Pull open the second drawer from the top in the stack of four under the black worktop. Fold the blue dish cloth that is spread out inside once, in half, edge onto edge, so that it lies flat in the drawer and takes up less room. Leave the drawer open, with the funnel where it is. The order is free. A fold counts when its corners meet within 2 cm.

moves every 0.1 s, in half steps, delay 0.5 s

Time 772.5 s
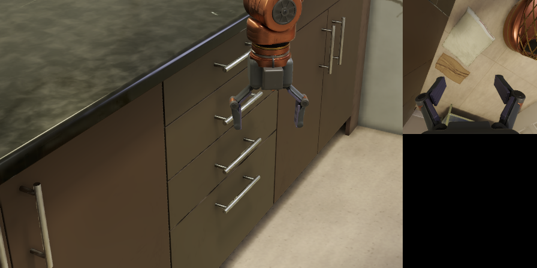C528 R530639519500600500600500504096e579550539

hold
R501502510500502502500
R501508526502504504492
R501514548501506506500
R503524571503510508489
R503528591503512512500
R503528601503514514491
R503530605503514514500
R503534605505516513490
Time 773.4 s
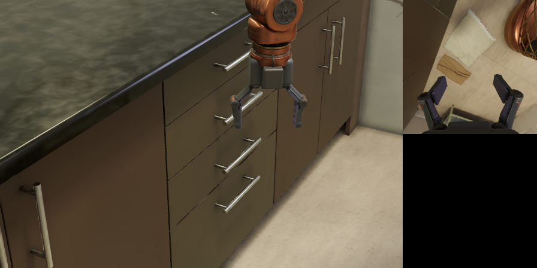C528 R530640523498600500600502503090e580549540

R505532605505516513500
R503530607505516515490
R503532607505514515500
R503534605505514515490
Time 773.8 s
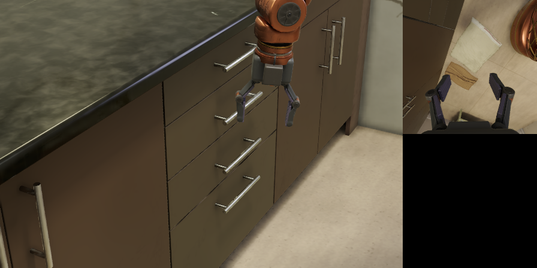C528 R530647542490599502599510493076e582546548

R503534607505516515500
R501532607505516515490
R503534607505516515500
R505536605505516515491
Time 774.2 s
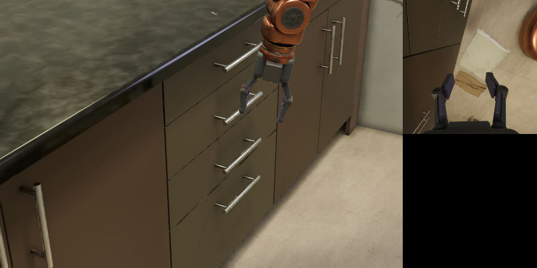C528 R531654567480598507596521482062e583547563

R503534605505514515500
R501532605505514515491
R503532607505516515500
R503532607504516517491
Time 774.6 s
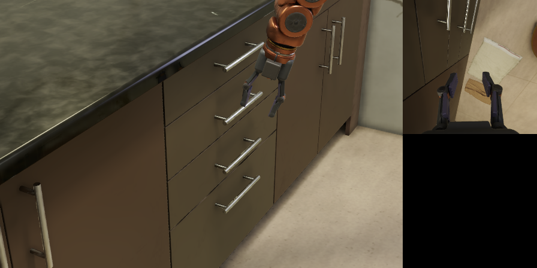C528 R531661587472595512592530473050e584551572

R502534599505514515500
R499534586505512513500
R497534566503510508500
R492530541501506506500e514548536
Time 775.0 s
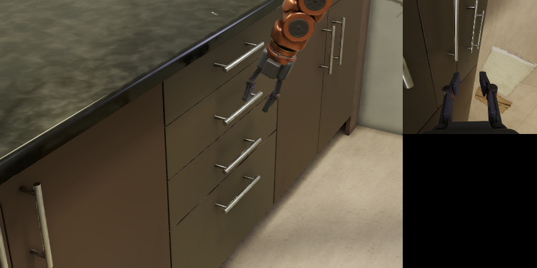C528 R532668609464592518585540465037e584557586

R490530523e517544534
R484532514
R487536513
R481534510
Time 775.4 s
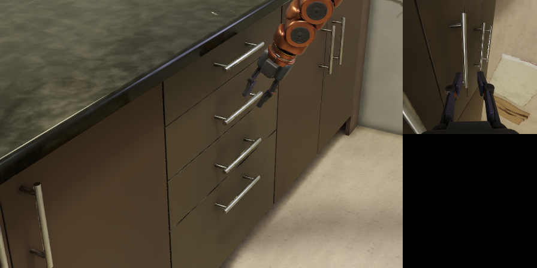C528 R532675630459588524577548458031e586567599

R481532508
R485530510500500502500
R489524509
hold
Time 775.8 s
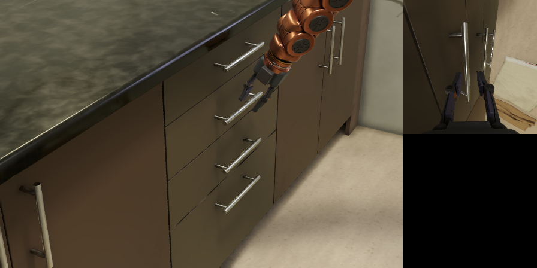C528 R530682635458587525575549457031e590577606

R498500500500500502500
hold
R502500500500500500468
hold
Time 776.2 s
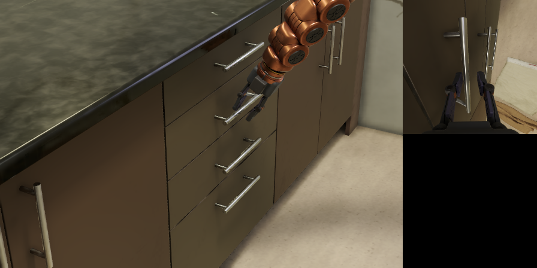C528 R526689637458587525575549457031e591586614

hold
hold
hold
hold
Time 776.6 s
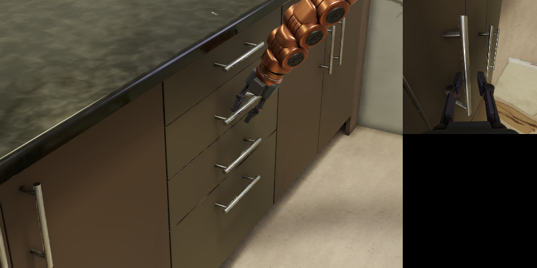C528 R526689637457587525575550457031e591588615

hold
hold
hold
hold
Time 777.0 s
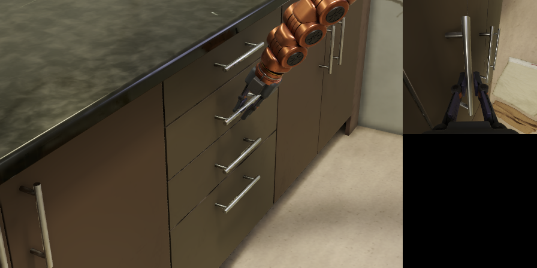C528 R525689638456586525575550456011e591588615

R515504490498500498500
R528506483496500496500
R543506474497500492500e490474465
R551506471497500490500e479464452
R558506466495500489500e475462449
R564506463495500487500
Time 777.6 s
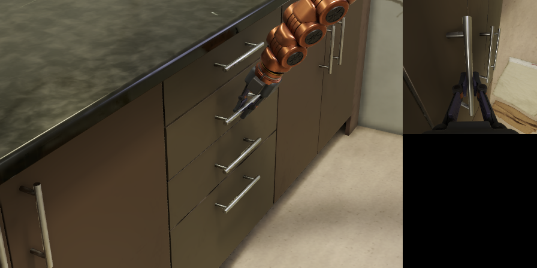C528 R525689638456586525575550456010e591588615

R570506461495500485500
R577506456495500485500
R583506454496500483500
R585506453494500483500
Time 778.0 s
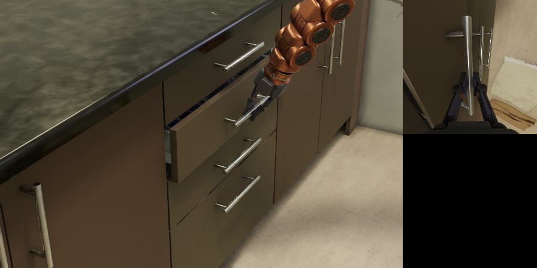C528 R532689634459588523576547455010e590583609

R583506454494500483500
R579506456494500485500
R575506460495500485500
R566506467495500487500
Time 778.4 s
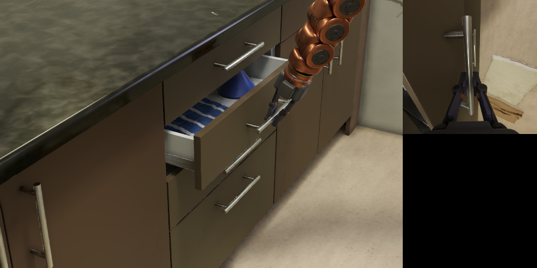C528 R548689624465592519579539453011e587573599

R553506473495500489500
R536506482
R525506489499500494500
hold
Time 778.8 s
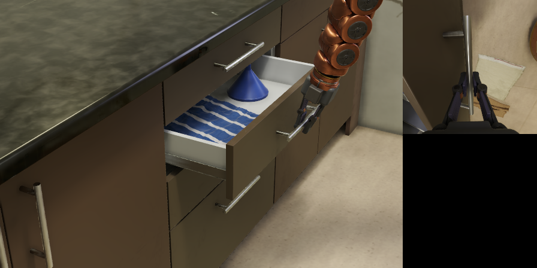C528 R563689615473595515582531452011e589570595

hold
hold
R504506500500500498517
hold
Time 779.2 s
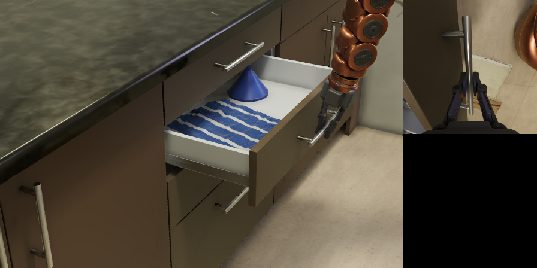C528 R573689609478597512584525451010e591568593

hold
hold
hold
hold
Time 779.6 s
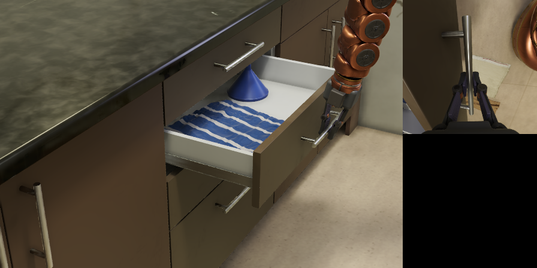C528 R575689608480597511584523451010e591568593

R500492500
R502476500
R502452500498500498500
R502428500496500496500
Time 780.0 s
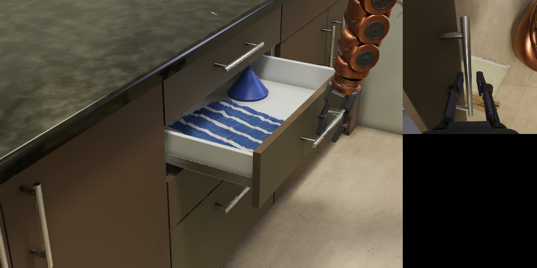C528 R575690608480597511584523451028e591568593

R498412500497496494500
R494402501499492492500
R483414504499484492500
R469442511501474492500e517454544
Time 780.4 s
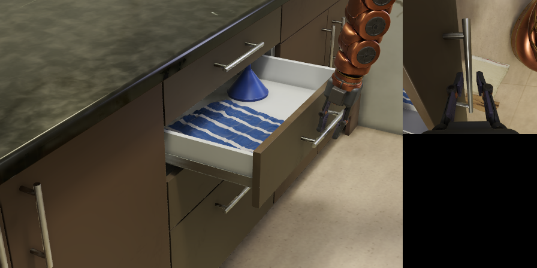C528 R576686608481597511584522451028e591566593

R462472516503466492500e503486547
R462492520505462492500e494506538
R458498520505462494500e491514531
R458500518504462496500e491516525
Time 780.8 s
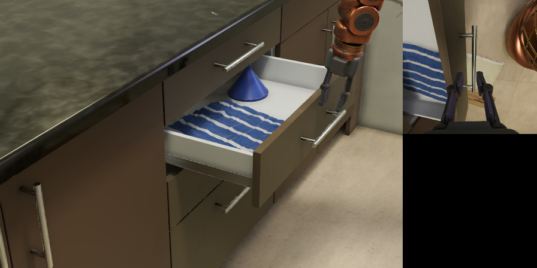C528 R575667608484598509587518454028e597549597

R458498518504462496500
R458500516502462496500
R460508516503462494504
R460520514501462494500
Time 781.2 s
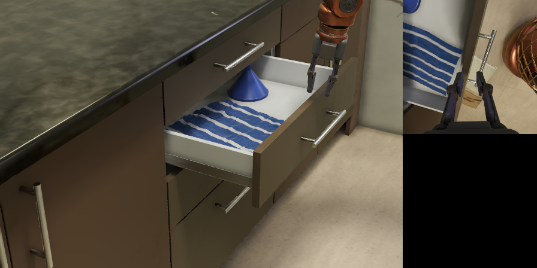C528 R567662612487599507596514477028e599543606

R463534512499464492511
R467548511495464491500
R473560509493466489511
R477570508493468489500e443574484
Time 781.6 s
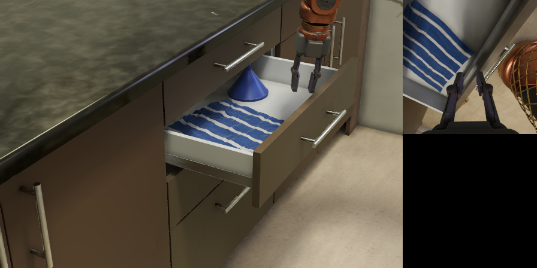C528 R557662616490599505599510509028e597549612

R478568502493472489507e443570490
R484556500493478491500
R488536497494486495500
R494516499496494500500
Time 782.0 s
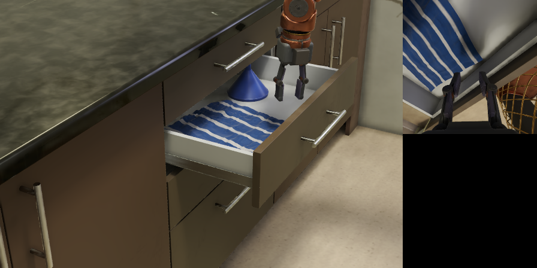C528 R551670618495600499595505531040e592558611

hold
hold
hold
R500514500
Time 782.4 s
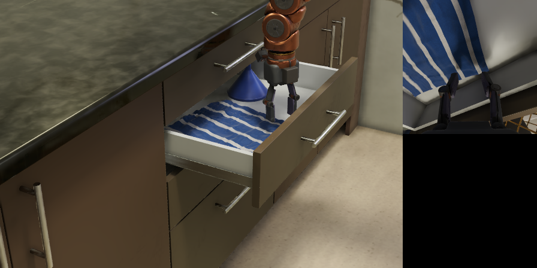C528 R547683619504600494587500548049e581573608

R500528500
R502536500
R502536498
R500532498
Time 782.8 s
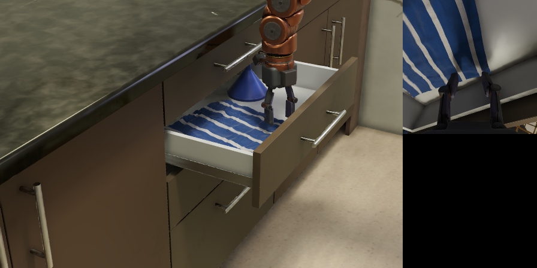C528 R547684619504600493587500550049e580576608

R498524500
R500518500
R500518500
hold
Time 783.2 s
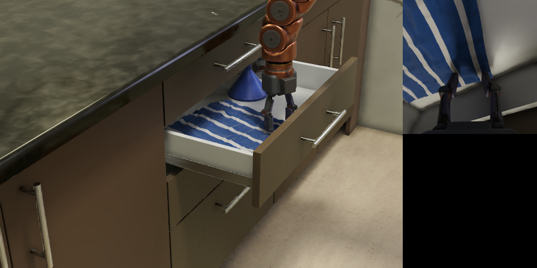C528 R547690619504600493587500549049e579580608

R500518500500500500496
hold
hold
R503512508498496500500
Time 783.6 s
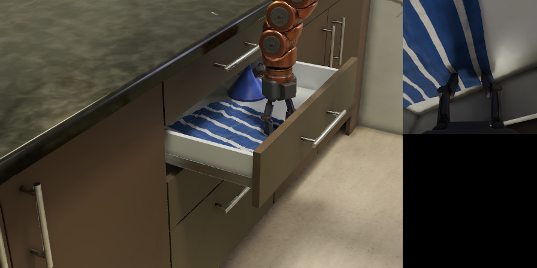C528 R547692619504600493587500549051e579583607

R506506517498492500500
R509506525500490500496
R511506527500490500510
R509506527500490500500
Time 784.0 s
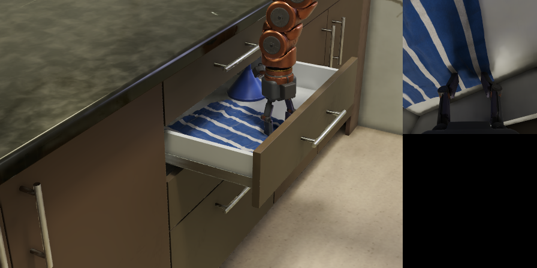C528 R547692619504600494587500549050e579583607

R508504521500492500500
R505488513500496498494
R500472504502498500500
R491462487502490500500
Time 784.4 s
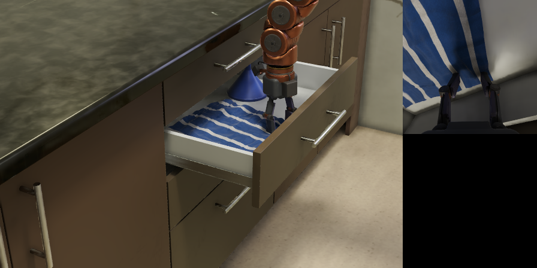C528 R548692623503600494584500554047e579583609

R483466470500480500489
R476480457500470498500
R473490449500466498500
R472496445498464500500
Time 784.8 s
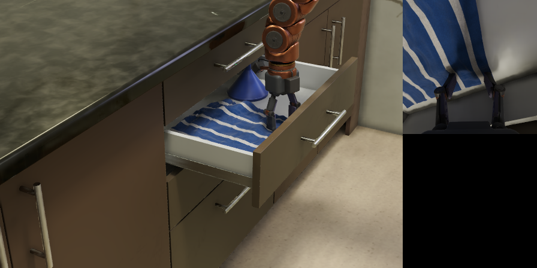C528 R549690626504600494581500558056e581580613

R470496445498464500495
R470498445500464500500
R468496444500462500496
R467496446500462502500
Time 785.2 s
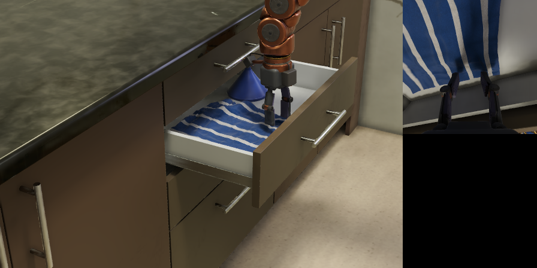C528 R545685619505600496571500571045e579576609

R467494446500464502500
R470494445500464500500
R472496445498464500495
R470496445498464500500
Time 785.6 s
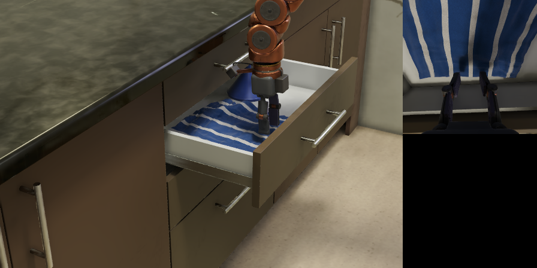C528 R538684606507600497546499589038e573577597

R467494446500464502496
R469496447500464502500
R473498447500464500500
R476498457500470500500
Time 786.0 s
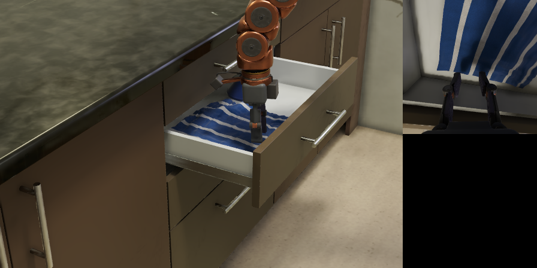C528 R531683594508600499520500598035e569579588

R481496468498478502500
R492498485498490500500
R497498494500496500500
Re499500488
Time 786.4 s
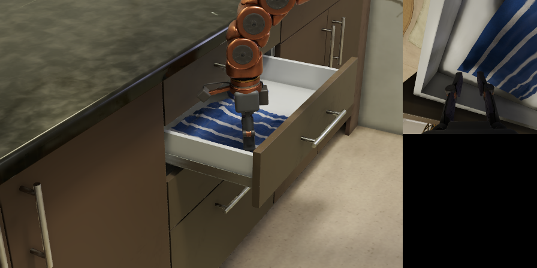C528 R524682583507600501494500600031e567582580

hold
hold
R500500502
R502500502500502500500
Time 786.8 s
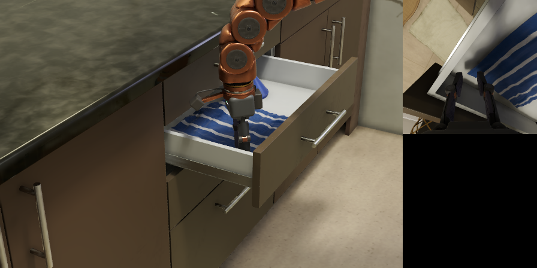C528 R522682579507600501483500599031e566584577

R507500511500510500500
R512500521500518500500
R519500532500528500500
R524502539500534500500
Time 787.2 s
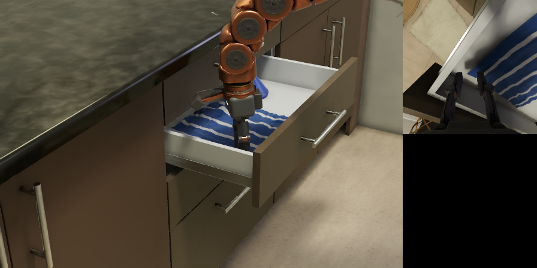C528 R522682579507600501483500599031e566584576

R528502541500536500500
R526502543500536502503
R526502541500536500500
R528502541502536498500
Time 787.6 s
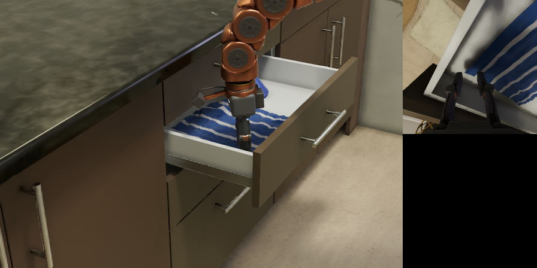C528 R523682582507600501492500600031e566583577

R524500543502536500500
R524500543500534502500
R528502543500536500500
R528502541500536498500
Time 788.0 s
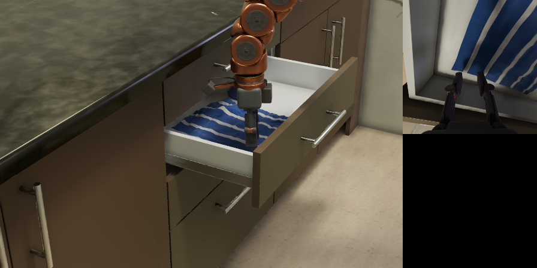C528 R529683590506600498519500598034e568579584

R524502543500536500500
R524502543502536500503
R526502543502536500500e521498526
R528502543500536500500
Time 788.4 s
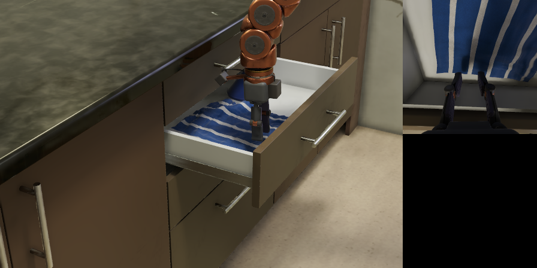C528 R534683600505600497544500590034e571577591

R528502541500536500500
R528502543500536498500
R526502541500536500500
R526502543502536500500
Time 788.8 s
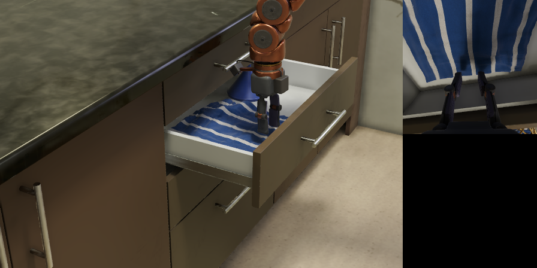C528 R540683608504600496566500575035e574576598

R526500543502534500503
R524500543500534500500
R524504543500534500500
R522510539502532500500
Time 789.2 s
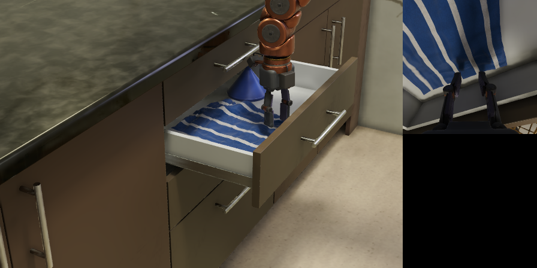C528 R545684617503600495584500554037e579575605

R515520526502522500500
R507530513500512500500
R504534504
R502530502
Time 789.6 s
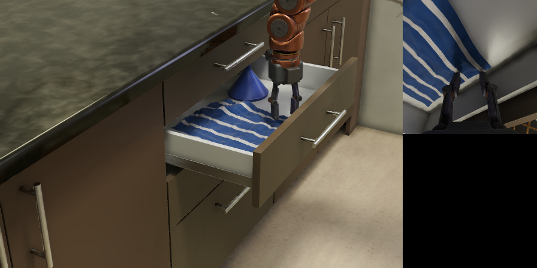C528 R551685626502600494595500531040e583575612

R499518508500496500500
R496506516500494500500
R496506520500492500500
R496504520500492500500
